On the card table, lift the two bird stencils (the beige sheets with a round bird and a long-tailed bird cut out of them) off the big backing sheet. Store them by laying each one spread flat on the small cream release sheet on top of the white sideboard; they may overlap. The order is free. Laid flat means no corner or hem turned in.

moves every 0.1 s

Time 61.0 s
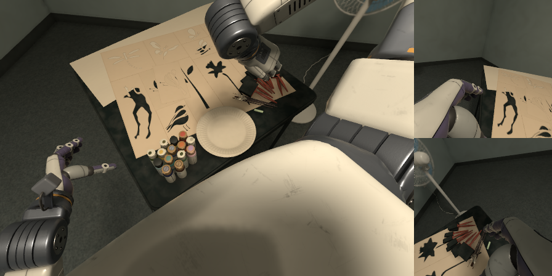C560 R530582362491567574594531484096t515488623i521606624m504606625r487607622l472604602e576501334 L427609301535562570584513447096t515512623i521394624m504394625r487393622l472396602e429627182 E463561

hold
Rm500498500
Ri498500500m500481499r500489501l500498501
Ri496500500m500456485r500458494l502476507
Ri495500500m502445462r502437467l506446496
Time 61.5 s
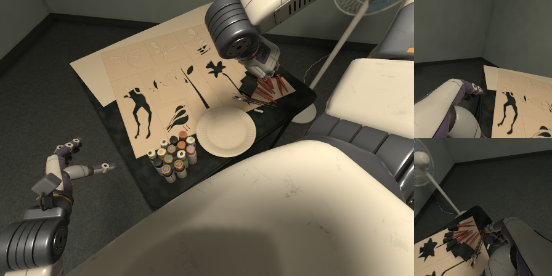C560 R530582362491567574594531484086t515488623i518605624m504572617r487577620l473589608e576501334 L427609301535562570584513447096t515512623i521394624m504394625r487393622l472396602e429627182 E463561

Rm502459456r503449447l507439468
Ri498500500m502482469r502477457l505461455
Rl501489465
Rm500499494r500500496l500501484
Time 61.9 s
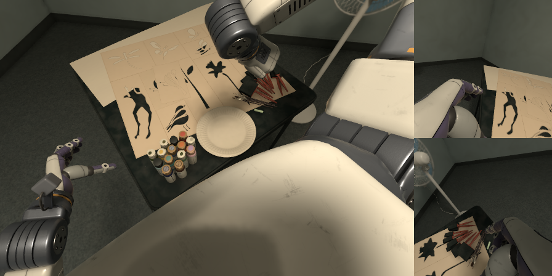C560 R530582362491567574594531484071t515488623i516605624m506544579r490540571l479538566e576501334 L427609301535562570584513447096t515512623i521394624m504394625r487393622l472396602e429627182 E463561

Rm500500495r500500498l500501494
Rr500501495l501500497
R502499501501502501500r500501496
R504498504502505503500r500500498
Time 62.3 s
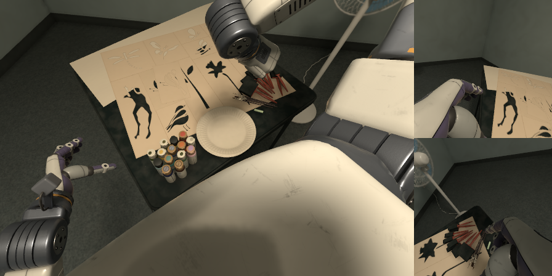C560 R531582362491566574593532482072t515488623i515605624m506544574r490540567l479539560e577501334 L427609301535562570584513447096t515512623i521394624m504394625r487393622l472396602e430627182 E463561

R507498506504508505500r500500499
R510497508506511508500
R512496510508515510500e513504495
R515495512509519512500e515504493
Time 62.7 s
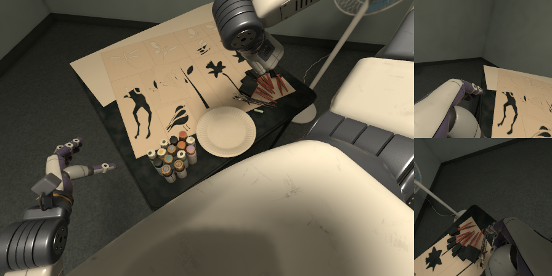C560 R535580366498559581585544470072t515488623i515605624m506544574r490540566l479539560e581503333 L427609301535562570584513447096t515512623i521394624m504394625r487393622l472396602e429627182 E463561

R518496513510522513500e517507493
R521497514511524515500e521512492
R524499514513527517500e523514492
R526500514514530518500e524517492
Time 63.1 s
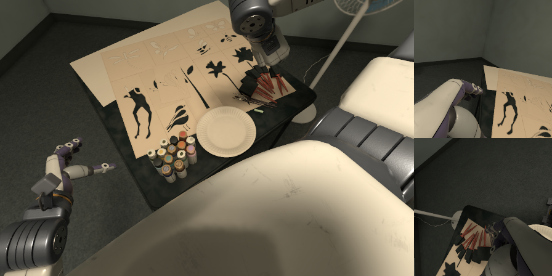C560 R545579372516546587558567453072t515488623i515605624m506544574r490540566l479539560e589507330 L427609301535562570584513447096t515512623i521394624m504394625r487393622l472396602e429627182 E463561

R527503513514533519500e524520492
R527506511514534520500e524523491
R527510509514536521500e524526491
R526515508514538521500
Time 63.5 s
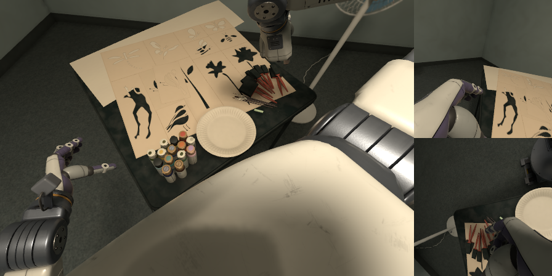C560 R557582376546539579511586451072t515488623i515605624m506544574r490540566l479539560e599517326 L427609301535562570584513447096t515512623i521394624m504394625r487393622l472396602e429627182 E463561

R523520507514540521500
R518524505513542521500e516537497
R512527504512542521500e513538498
R506531503511543521500e509540500
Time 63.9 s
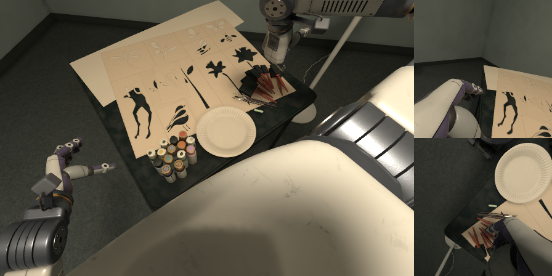C560 R564590377571544555467590471072t515488623i515605624m506544574r490540566l479539560e606531325 L427609301535562570584513447096t515512623i521394624m504394625r487393622l472396602e429627182 E463561

R499534503510543520500e506542502
R491536503509543519500e500541506
R483537504507542518500e496541508
R476537504506542517500e491539510
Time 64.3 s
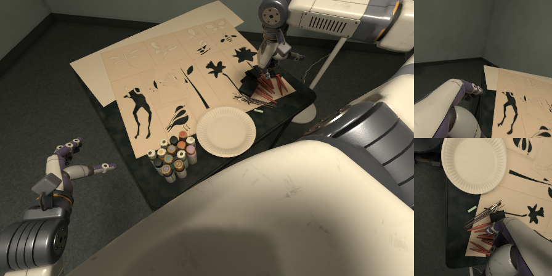C560 R562606377578561514438577512072t515488623i515605624m506544574r490540566l479539560e606548327 L427609301535562570584513447096t515512623i521394624m504394625r487393622l472396602e429627182 E463561

R468534505505540515500e485537513
R461532506505539513500e480533516
R456530506504538512500e476532517
R452526508503536511500e473527518
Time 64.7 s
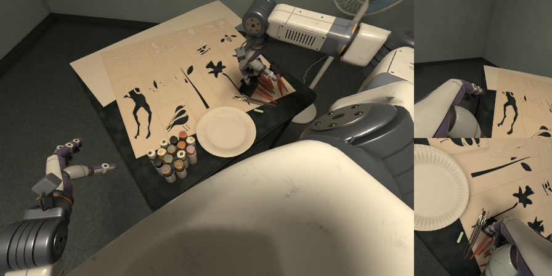C560 R544621378560576474444562555072t515488623i515605624m506544574r490540566l479539560e599563333 L427609301535562570584513447096t515512623i521394624m504394625r487393622l472396602e430627182 E463561

R449521508503534510500e470523519
R447517509504532508500e468519519
R445513509504531507500e466515519
R446509510504529506500e464510519
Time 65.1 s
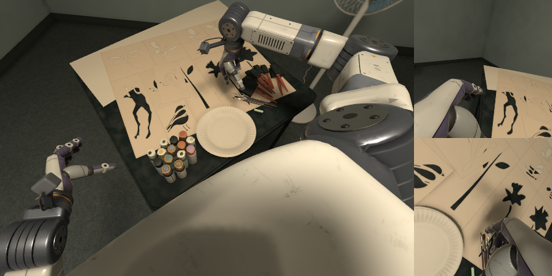C560 R521627381535583456468554578072t515488623i515605624m506544574r490540566l479539560e586571340 L427609301535562570584513447096t515512623i521394624m504394625r487393622l472396602e429627183 E463561

R446505510504528505500e464506518
R449502510505525504500e464502517
R451499510505524504500e466499515
R455496510506522504500e468497513
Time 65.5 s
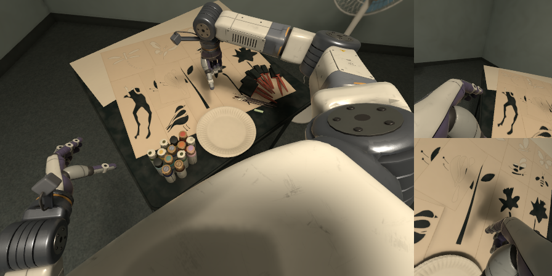C560 R500628385513587453495548587072t515488623i515605624m506544574r490540566l479539560e571572347 L427609301535562570584513447096t515512623i521394624m504394625r487393622l472396602e430627183 E463561

R458494509506520503500e469495512
R463493509506518503500e472494510
R466492509506516503500e474492509
R470492508506514503500e478491507
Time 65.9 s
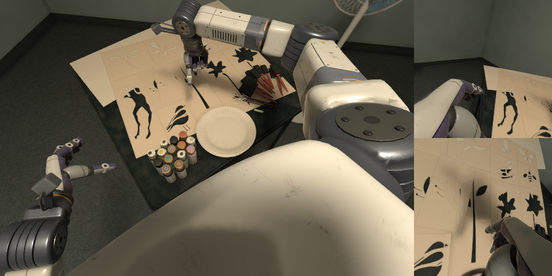C560 R486626389500591458513542590072t515488623i515605624m506544574r490540566l479539560e559570352 L427609301535562570584513447096t515512623i521394624m504394625r487393622l472396602e430627183 E463561

R475491507506513502500e480492506
R479492506505511502500e482492505
R483493505504508502500e487494503
R487494504503506501500e490495502
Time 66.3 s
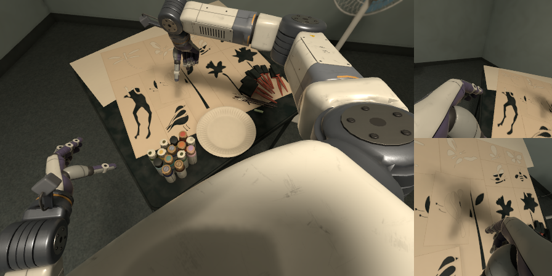C560 R476622392491593465526536590072t515488623i515605624m506544574r490540566l479539560e552567354 L427609301535562570584513447096t515512623i521394624m504394625r487393622l472396602e430627183 E463561

R492496503502505501500e492497502
R495498502
R498499501501501500500
hold
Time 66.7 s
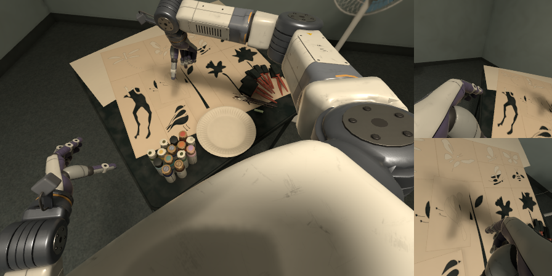C560 R474621392489594467530534589072t515488623i515605624m506544574r490540566l479539560e549566354 L427609301535562570584513447096t515512623i521394624m504394625r487393622l472396602e429627183 E463561

hold
R500501500t500501500i500499500
R500506499501500500500t500512501i500489501
R500512498t500512501i500488501
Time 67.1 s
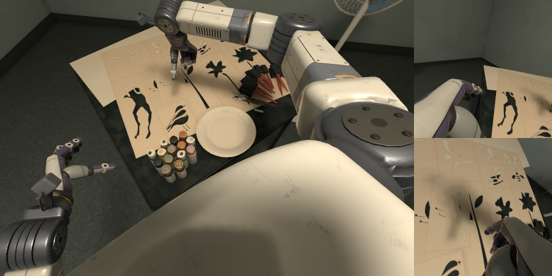C560 R474623392489594468530533589061t515495624i516598625m506544574r490540566l479539560e549566354 L427609301535562570584513447096t515512623i521394624m504394625r487393622l472396602e429627183 E463561

R500516498502500500500t500513499i500485495
R499516498502500499500t500511493i500486487
R499516498502500499500t500513486i500486484
R499515498t501511484i501490488
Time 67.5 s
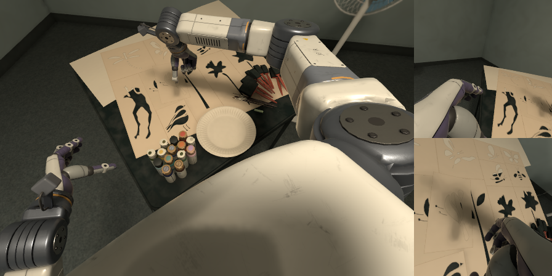C560 R473628392490595470530531590038t515509618i516580613m506544574r490540566l479539560e549569354 L427609301535562570584513447096t515512623i521394624m504394625r487393622l472396602e429627183 E463561

R500515499502500500500t500506491i500497495
R500515498502500499500t500505495i500498499
R499515498502500499500t500507497i501496498m500500499r500500499l500501499
R499515498502500500500t500502499i500499500m500500501r501500500
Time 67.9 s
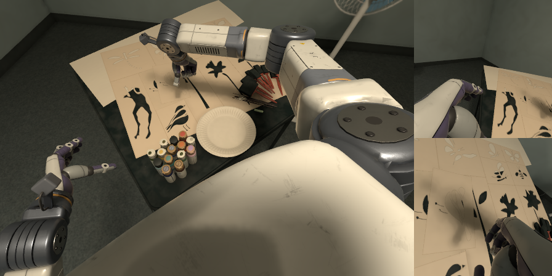C560 R473635391491596473530528591024t516519606i517574607m506544574r490540566l479539559e548572353 L427609301535562570584513447096t515512623i521394624m504394625r487393622l472396602e429627183 E463561

R499516498502500500500t500501499r501500500
R500516498502500499500t500499500m500500501r500500501l500500501
R499515499502500499500r499500500e497503499
R500515499502500499500
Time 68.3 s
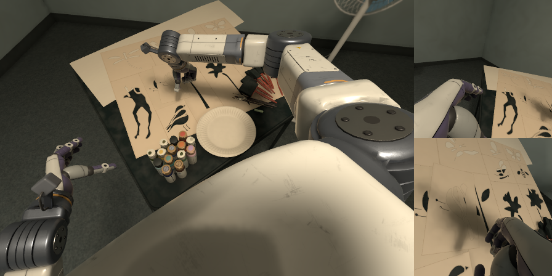C560 R473641390492597475530526592025t516519606i516575608m506543575r490540566l479539560e548574352 L427609301535562570584513447096t515512623i521394624m504394625r487393622l472396602e429627183 E463561

R500515499502500500500
R500516498502500500500
R499515498
R499513498502500499500
